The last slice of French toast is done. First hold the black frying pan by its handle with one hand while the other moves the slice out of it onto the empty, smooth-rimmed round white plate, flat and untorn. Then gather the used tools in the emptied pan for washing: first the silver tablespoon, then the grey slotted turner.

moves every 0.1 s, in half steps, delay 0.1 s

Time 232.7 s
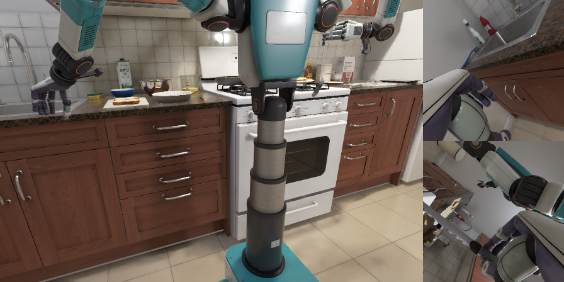C519 R634469529424501565435498424014t516532622i524561623m506561623r492529564l483531557e662401477 L377531423478597509590524464050t515485622i521420623m504420622r488419619l472418606e463446365

R466410530e499506422
R458420544500506502500e506518434
R450430556500514502500e514528448
R446444564500520502500e524536462
R441458572500522502500e532546480
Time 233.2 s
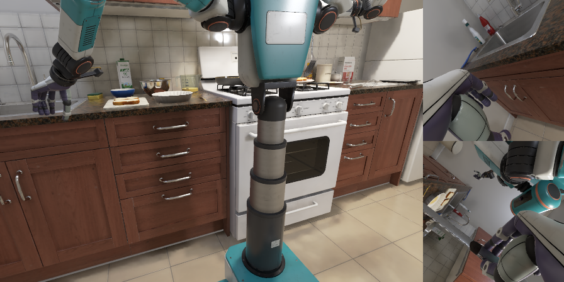C519 R621444540427501568432499427014t516532622i524561623m506561623r492529564l483531557e663405456 L377531423478597509590524464050t515485622i521420623m504420622r488419619l472418606e462446365

R439470578502526502500e532544498
R439476582502528500500e522524518
R437480582500530500500e512504534
R435482580500530500500e510502544 L500500500
R435484580500530500500e512508552
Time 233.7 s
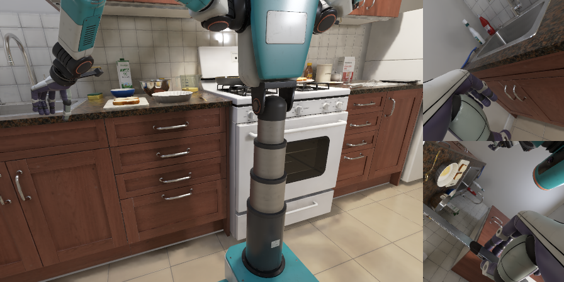C519 R607436560443501582418499443014t516532622i524561623m506561623r492529564l483531557e668410460 L377531422478597509590524464050t515485622i521420623m504420622r488419619l472418606e462446365

R435486582500530500500e518518564
R433490582500530500500e525536578
R435494572500528500500e531556588
R448496554498524502500e531570584
R460498542498518502500e529588584
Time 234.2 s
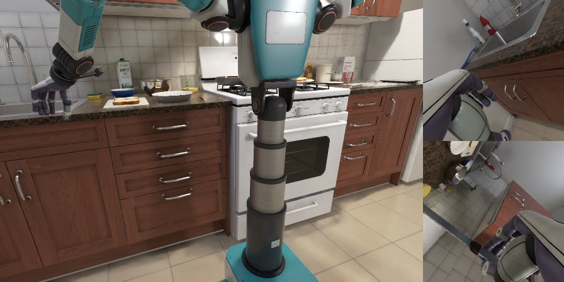C519 R588432582469501595405498469014t516532622i524561623m506561623r492529564l483531557e674420483 L378531422478597509590524464050t515485622i521420623m504420622r488419619l472418606e463446365

R462504538498516500500e527622596
R464502536500516498500e515658616
R470502528500512498500e493676620
R480502522498510500500e471664606
R482502518498510502500e453630590
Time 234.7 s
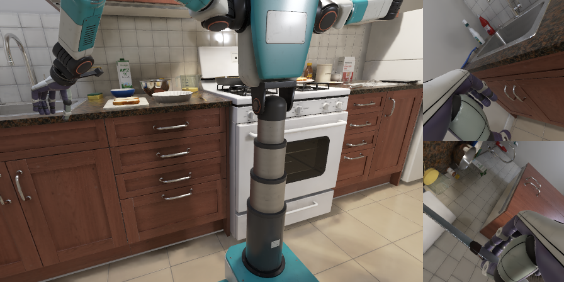C519 R580432591482502598402498482014t516532622i524561623m506561623r492529564l483531557e677451506 L378531423478597509590524464050t515485622i521420623m504420622r488419619l472418606e462446365

R476500516498508500500e447592578 L500500496
R474502518498508500500e450556564
R476502518500510500500
R474500522500512500500
R452504538496518500500
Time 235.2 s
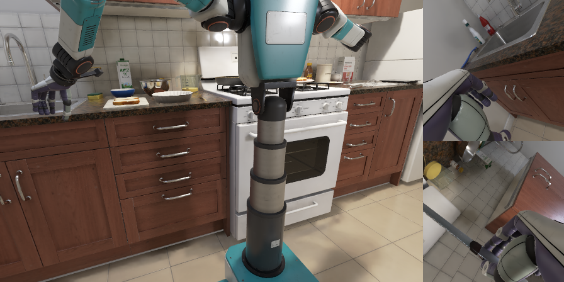C519 R574432596490504599401497490014t516532622i524561623m506561623r492529564l483531557e664474525 L377531423478597509590524464050t515485622i521420623m504420622r488419619l472418606e463446365

R426508555494528500500
R410508563494532500500
R410508563494534502500
R414510561494534502500
R416514559494534502500
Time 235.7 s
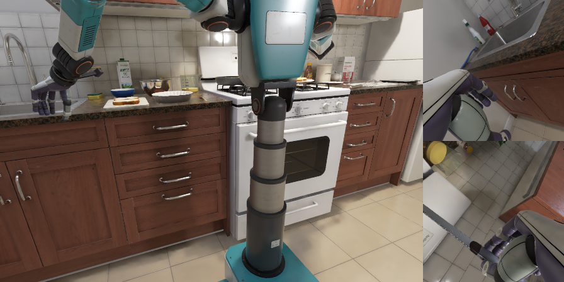C519 R553435612518510598402497518014t515532622i524561623m506561623r492529564l483531557e625481551 L377531423478597509590524464050t515485622i521420623m504420622r488419619l472418606e463446365

R420522557494534502500
R428530551492534502500
R442538542492532502500
R458546532492528502500
R476548518492522504500
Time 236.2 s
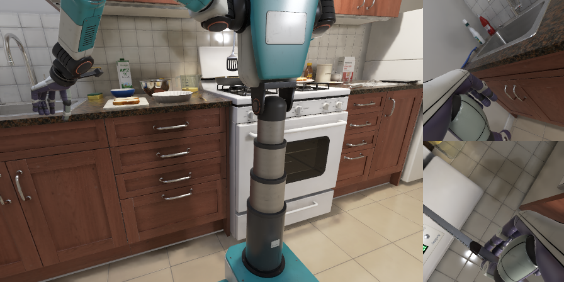C519 R536441624544516588411498545014t515532622i524561623m506561623r492529564l483531557e600479556 L377531422478597509590524464050t515485622i521420623m504420622r488419619l472418606e463446365

R492542506494516504500
R500526500
R498510502
hold
hold
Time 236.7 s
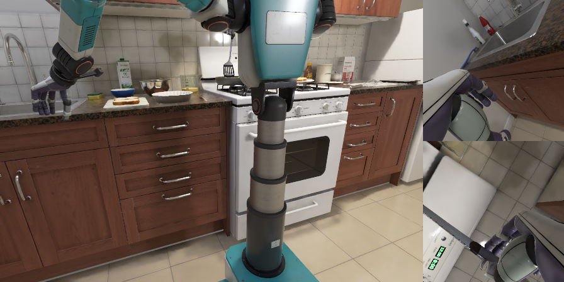C519 R533450626554521581417498556014t515532622i524561623m506561623r492529564l483531557e593481555 L377531423478597509590524464050t515485622i521420623m504420622r488419619l472418606e463446365

R508516510492498506500
R516534522486498512500
R526540530482502514500 L502498502
R530534534482506516500
R528524534482510516500
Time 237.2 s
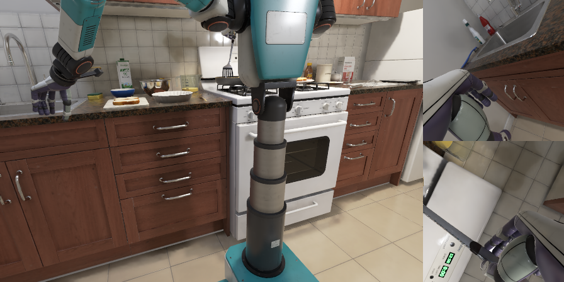C519 R537457631553534578418497557014t515532622i524561623m506561623r492529564l483531557e594484554 L378531423478597509590524464050t515485622i521420623m504420622r488419619l472418606e463446365

R528520534480512516500
R530518534482514516500
R534518532484516516500
R536520528484516516500
R536524526484514518500
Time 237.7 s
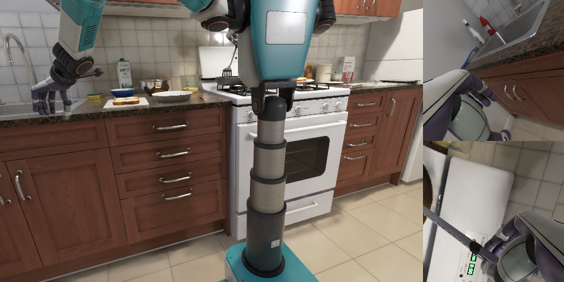C519 R544464640555552565425496566014t515532622i524561623m506561623r492529564l483531557e592482555 L378531423478597509590524464050t515485622i521420623m504420622r488419619l472418606e463446365

R536526524484514518500
R538528522484514518500
R536530518486514518500
R538532516486514518500
R538532514486516520500
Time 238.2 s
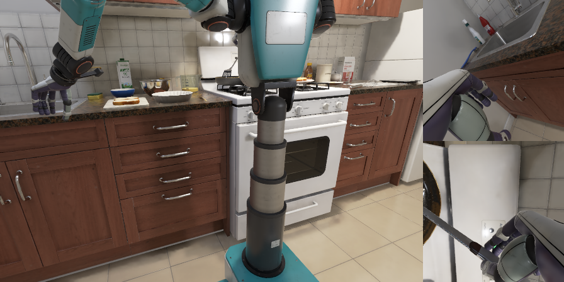C519 R555473646552572547437496577014t515532622i524561623m506561623r492529564l483531557e593481555 L378531423478597509590524464050t515485622i521420623m504420622r488419619l472418606e463446365

R538534510486516520500
R538536508488514520500
R538538506488514520500
R536538502488516520500t500524490
R534540498490516520500
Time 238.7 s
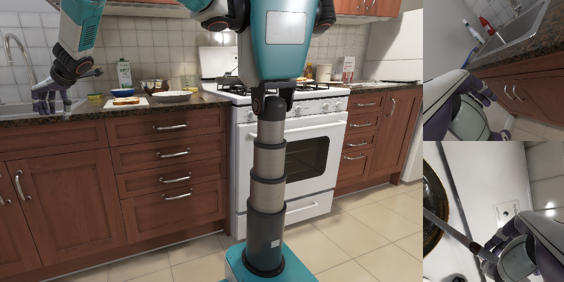C519 R565484649542586530449495586014t515532622i524561623m506561623r492529564l483531557e596484555 L378531423478597509590524464050t515485622i521420623m504420622r488419619l472418606e463446365

R532540494490514520500 L500500498
R530544496490514522500
R532548496490514522500
R532548494492514522500
R526548496492510524500
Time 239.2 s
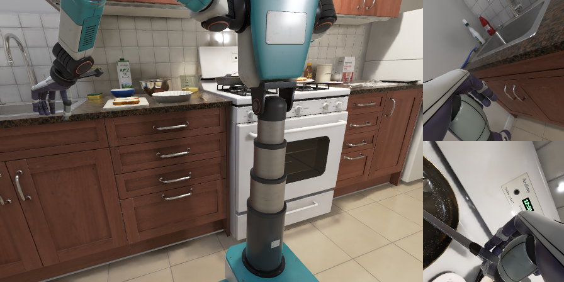C519 R572495647529594517461495592014t515532622i524561622m506561623r492529564l483531557e600489553 L377531423478597509590524464050t515485622i521420623m504420622r488419619l472418606e462446365

R518548500490504524500
R514540502492502520500
R510528502496500514500
R504514500498500508500
hold
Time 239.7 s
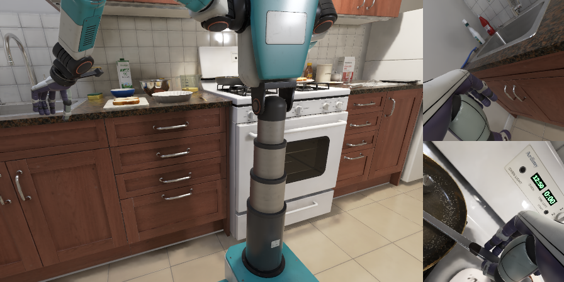C519 R576508647511599509466495594014t514532622i524560622m506561623r492529564l483531557e603495550 L378531423478597509590524464050t515485622i521420623m504420622r488419619l472418606e463446365

hold
hold
R502506500500500504500
R502512500498500506500
R502516500496500508500
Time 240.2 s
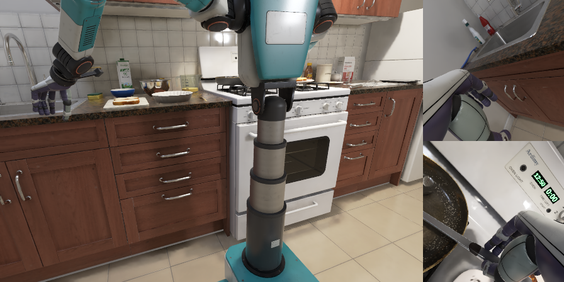C519 R576509647509599508467495594014t514532622i524560622m506561623r492529564l483531557e603495550 L377531423478597509590524464050t515485622i521420623m504420622r488419619l472418606e463446365

R502514498498500508500 L500498498
R502514498498500508500t502525490
R500514502498500506500t502519493i499493499m500490496
R498508502498500504500t500507498i500498500m500497499
Rt500499500i500501500m500501500r500500499l500500499
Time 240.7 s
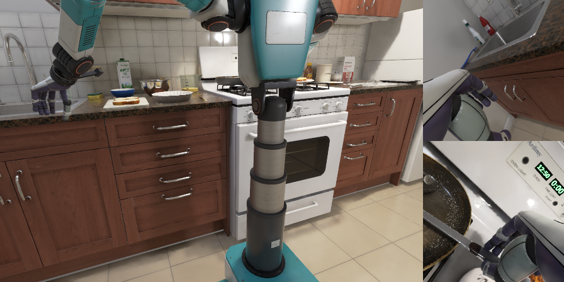C519 R576513647502600506467496594015t515531622i524560622m506561623r492529564l483531557e604497549 L377531423478597509590524464050t515485622i521420623m504420622r488419619l472418606e462446365

Rr500500499l500500499
Ri500501500m500500499r500500501l500500501
Rt500500499i500501500m500501499r500500501l500500501
Rt500498500i500503501m500503500
Rt500494499i500507500m500507500r500500503l500500502
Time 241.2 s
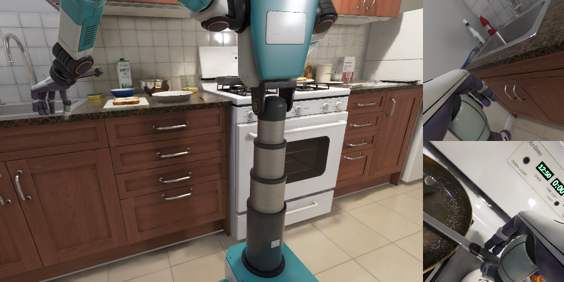C519 R576513647502600505467496594020t514529622i524563623m506564623r492529565l483531557e604496549 L377531423478597509590524464050t515485622i521420623m504420622r488419619l472418606e463446365

Rt501492500i500510500m500509500r499501507l500499506
Rt501491500i500512500m500510500r499501505l500499508
Rr499502508l500501509
Rt500497500i499504499r500502507
Rr500501504l500502505
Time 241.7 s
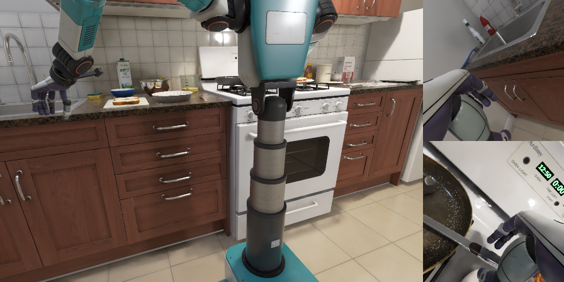C519 R576513647502600505467496594042t515519622i524576623m506576623r492530574l482531566e604496549 L377531423478597509590524464050t515485622i521420623m504420622r488419619l472418606e463446365

Rr500501502
Rl500501502
Rl500500502
hold
hold
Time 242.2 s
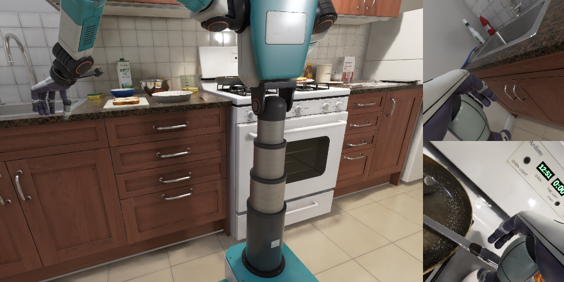C519 R576513647502600505467496594043t515519622i523576623m506576623r492532578l482532570e604496549 L377531422478597509590524464050t515485622i521420623m504420622r488419619l472418606e463446365

hold
L500500504
L500500504
R504484498
R500458498
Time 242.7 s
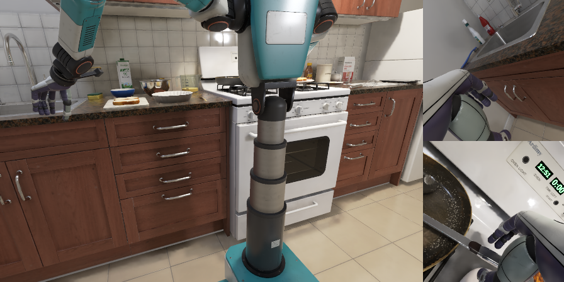C519 R577513647502600505467496594043t515519622i523576623m506576623r492532578l482532570e604497549 L377531423478597509590524464050t515485622i521420623m504420622r488419619l472418606e462446365

R500428498
R500408494
R506402480504498502500
R518408460506498504500
R532424438508500504500
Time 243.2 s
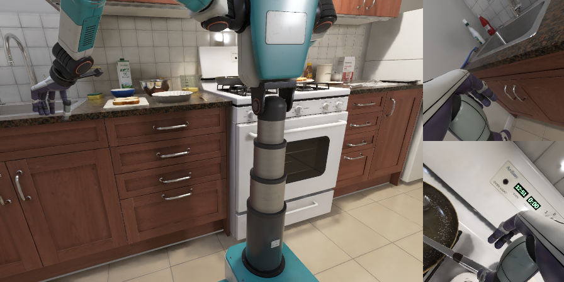C519 R578489643501600508467493594043t515519622i523576623m506576623r492532578l482532570e606489552 L377531423478597509590524464050t515485622i521420623m504420622r488419619l472418606e463446365

R541442420510500504500
R545456410510498506500 L500498500
R547460408510498506500
R547460408510500506500
R547462408510500506500e552526468
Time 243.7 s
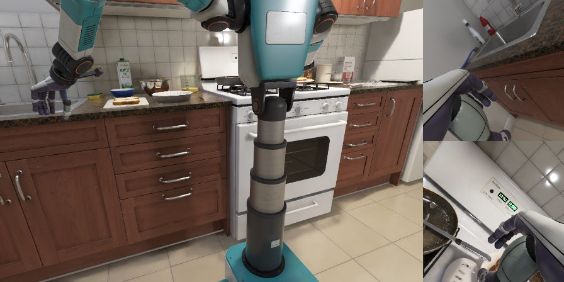C519 R589477623496598518467482593043t515519622i523576623m506576623r492532578l482532570e616498547 L377531423478597509590524464050t515485622i521420623m504420622r488419619l472418606e462446365

R545464410510498506500e574512465
R545464414510498506500e596498459
R539468424508498506500e594488459
R528476440506498504500e574486463
R514486464504498504500e546490474
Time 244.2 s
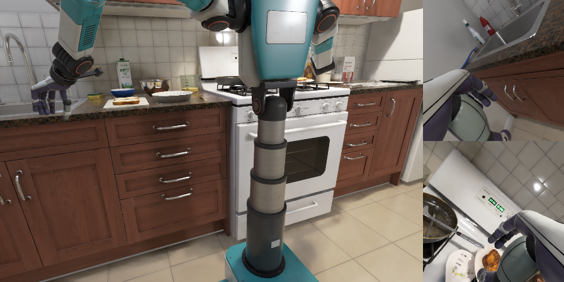C519 R600467601491596528467471590043t515519622i523576623m506576623r492532578l482532570e637500537 L378531422478597509590524464050t515485622i521420623m504420622r488419619l472418606e462446365

R506492484 L500500500
hold
hold
hold
hold
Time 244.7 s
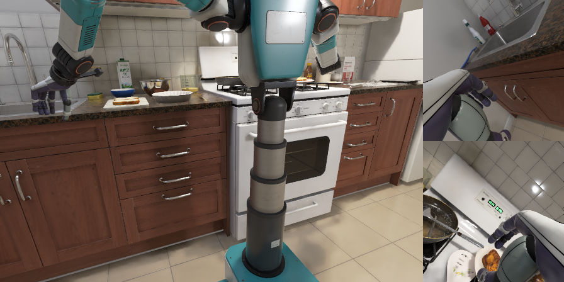C519 R601466598489595529467469589043t515519622i523576623m506576623r492532578l482532570e643499534 L377531422478597509590524464050t515485622i521420623m504420622r488419619l472418606e463446365

hold
hold
hold
hold
hold
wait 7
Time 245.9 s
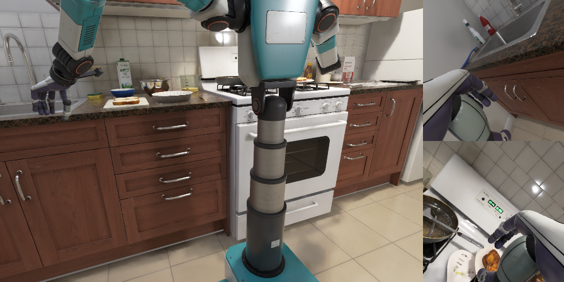C519 R601466598489595529467469589043t515519622i523576623m506576623r492532578l482532570e643499534 L377531422478597509590524464050t515485622i521420623m504420622r488419619l472418606e463446365

hold
hold
hold
hold
L500500504
R504500500
L500500502
hold
hold
hold
L502498496
hold
hold
L500500500
done
